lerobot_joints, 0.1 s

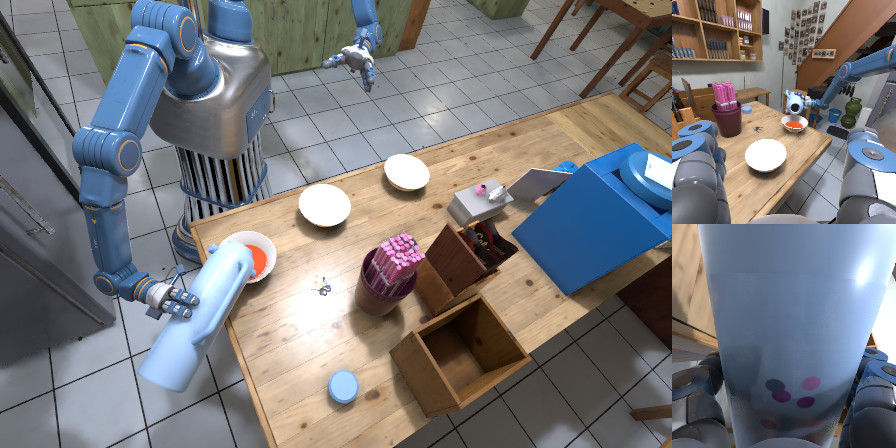R joints 84 81 1 51 -83 -83 35, 313 -679 118, 100 -7 0, -1 -14 99, 103, tips 0 -60 116, 15 65 117, -15 65 117. L joints 28 49 14 104 54 70 -51, 447 64 358, -4 -100 -7, -99 3 11, 115, tips 0 72 116, 15 -71 117, -15 -71 117. Torso joints 303. Camera 604 -888 954, -5 57 -82, 95 29 14
{"right_j1.pos": 84.1, "right_j2.pos": 81.4, "right_j3.pos": 1.2, "right_j4.pos": 51.4, "right_j5.pos": -82.9, "right_j6.pos": -82.9, "right_j7.pos": 34.6, "right_grip.pos": 90, "right_thumb_x.pos": 0.0, "right_thumb_y.pos": -60.1, "right_thumb_z.pos": 116.4, "right_index_x.pos": 15.0, "right_index_y.pos": 65.4, "right_index_z.pos": 117.3, "right_middle_x.pos": -15.1, "right_middle_y.pos": 65.5, "right_middle_z.pos": 117.2, "left_j1.pos": 28.3, "left_j2.pos": 48.9, "left_j3.pos": 13.8, "left_j4.pos": 104.4, "left_j5.pos": 54.1, "left_j6.pos": 70.3, "left_j7.pos": -51.5, "left_grip.pos": 100, "left_thumb_x.pos": 0.0, "left_thumb_y.pos": 72.0, "left_thumb_z.pos": 115.6, "left_index_x.pos": 15.2, "left_index_y.pos": -70.7, "left_index_z.pos": 117.3, "left_middle_x.pos": -15.2, "left_middle_y.pos": -70.7, "left_middle_z.pos": 117.3, "t1.pos": 303.2}

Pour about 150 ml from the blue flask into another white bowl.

{"right_j1.pos": 84.1, "right_j2.pos": 80.6, "right_j3.pos": 1.3, "right_j4.pos": 52.9, "right_j5.pos": -82.7, "right_j6.pos": -83.2, "right_j7.pos": 33.5, "right_grip.pos": 77, "right_thumb_x.pos": 0.0, "right_thumb_y.pos": -28.9, "right_thumb_z.pos": 115.5, "right_index_x.pos": 14.7, "right_index_y.pos": 48.4, "right_index_z.pos": 120.3, "right_middle_x.pos": -11.5, "right_middle_y.pos": 50.1, "right_middle_z.pos": 120.3, "left_j1.pos": 28.5, "left_j2.pos": 48.9, "left_j3.pos": 13.7, "left_j4.pos": 104.5, "left_j5.pos": 54.1, "left_j6.pos": 70.5, "left_j7.pos": -51.6, "left_grip.pos": 100, "left_thumb_x.pos": 0.0, "left_thumb_y.pos": 72.0, "left_thumb_z.pos": 115.6, "left_index_x.pos": 15.2, "left_index_y.pos": -70.7, "left_index_z.pos": 117.3, "left_middle_x.pos": -15.2, "left_middle_y.pos": -70.7, "left_middle_z.pos": 117.3, "t1.pos": 303.4}
